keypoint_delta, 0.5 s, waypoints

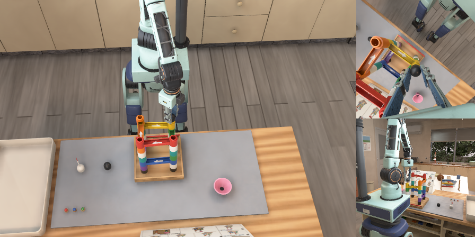R -9 1270 852, 0 100 0, 53 0 84, 31. Base. Camera 1541, 1 83 55, 100 -1 0

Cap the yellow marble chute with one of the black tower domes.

R499520501518499526484499473 B500500500
